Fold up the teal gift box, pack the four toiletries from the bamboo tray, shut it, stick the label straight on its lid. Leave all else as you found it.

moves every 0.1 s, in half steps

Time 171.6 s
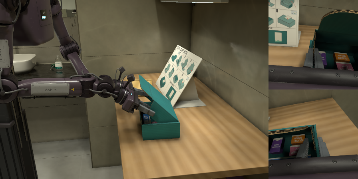C520 R517608477585552501500502400024e386567450 L515608530595530505506497400002e410562586

hold
R490494500
R463478499496498501500
R438464495493494503500
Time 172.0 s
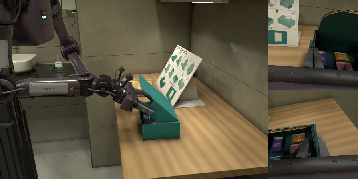C520 R514606477585553501500501400024e383566449 L514608530595530505506497400002e410562586

R445466480483488505500 L498500500
R465476464474482505507 L498502500
R476474458471478507500 L500506498
R480462457469478508512 L500508498
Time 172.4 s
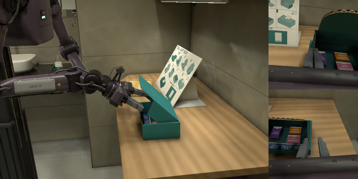C520 R504599471582557502513485402028e376564438 L514609530596529505506497400002e410562585

R481446463469478508500 L498510498
R483434473471478507504 L496510501
R492438489471478507500
R501446508471476507504 L496504501
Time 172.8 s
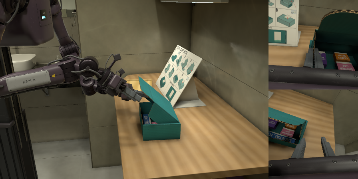C520 R501587465578562502531464412040e377562428 L514610530596528505506497400002e410563584

R509452525473476507500
R511454535473476507504
R512460541471476507500
R512466544471476509504
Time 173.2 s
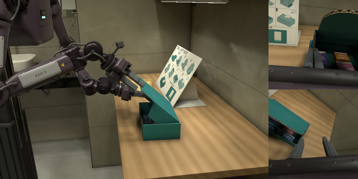C520 R504577472574567503548449429048e394562421 L514610530596528505506497400002e410563584

R514474544473474509500
R516482544473474507505
R517488548475474507500
R523490549475472509504
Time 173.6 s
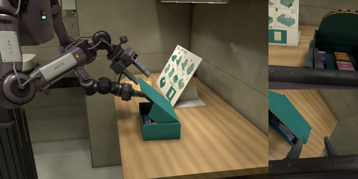C520 R508573481570572502563440451057e413559419 L514610530596528505506497400002e410563584

R526490554477472508500
R529490558477472506504
R533494559477472508500
R538496560475472509500
